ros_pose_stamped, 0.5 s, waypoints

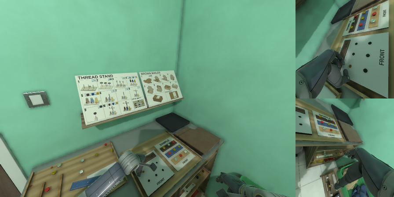R 345 -364 107, 5 -4 -100, 95 -31 6, 96, tips 15 -12 123, 21 106 124, 4 106 125, -13 107 122, -28 104 102. L 536 -14 38, 0 0 -100, -95 32 0, 8, tips 17 -31 106, 18 -63 108, 6 -44 65, -10 -41 57, -22 -41 51. Base. Camera 126 -11 635, 94 -10 -34, -10 -99 0
right_pose: {position: {x: 0.3450, y: -0.3641, z: 0.1066}, orientation: {x: 0.808, y: 0.588, z: 0.007, w: 0.030}}
right_gripper: {position: 0.0960}
right_thumb: {thumb_x: 0.0150, thumb_y: -0.0120, thumb_z: 0.1231}
right_index: {index_x: 0.0211, index_y: 0.1056, index_z: 0.1242}
right_middle: {middle_x: 0.0040, middle_y: 0.1063, middle_z: 0.1253}
right_ring: {ring_x: -0.0125, ring_y: 0.1067, ring_z: 0.1216}
right_little: {little_x: -0.0281, little_y: 0.1044, little_z: 0.1022}
left_pose: {position: {x: 0.5365, y: -0.0141, z: 0.0385}, orientation: {x: 0.583, y: -0.813, z: 0.001, w: 0.001}}
left_gripper: {position: 0.0077}
left_thumb: {thumb_x: 0.0173, thumb_y: -0.0307, thumb_z: 0.1061}
left_index: {index_x: 0.0177, index_y: -0.0631, index_z: 0.1080}
left_middle: {middle_x: 0.0064, middle_y: -0.0438, middle_z: 0.0647}
left_ring: {ring_x: -0.0098, ring_y: -0.0412, ring_z: 0.0573}
left_little: {little_x: -0.0221, little_y: -0.0411, little_z: 0.0513}
base: {forward: 0.0000, left: 0.0000, turn_left: 0.000}

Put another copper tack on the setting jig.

right_pose: {position: {x: 0.3448, y: -0.3633, z: 0.1070}, orientation: {x: 0.808, y: 0.588, z: 0.007, w: 0.030}}
left_pose: {position: {x: 0.4878, y: 0.0912, z: 0.0540}, orientation: {x: 0.527, y: -0.850, z: 0.002, w: 0.000}}
left_gripper: {position: 0.0082}
left_thumb: {thumb_x: 0.0173, thumb_y: -0.0302, thumb_z: 0.1062}
left_index: {index_x: 0.0178, index_y: -0.0640, index_z: 0.1080}
left_middle: {middle_x: 0.0064, middle_y: -0.0435, middle_z: 0.0730}
left_ring: {ring_x: -0.0098, ring_y: -0.0406, ring_z: 0.0636}
left_little: {little_x: -0.0216, little_y: -0.0391, little_z: 0.0584}
base: {forward: 0.0002, left: -0.0001, turn_left: 0.000}
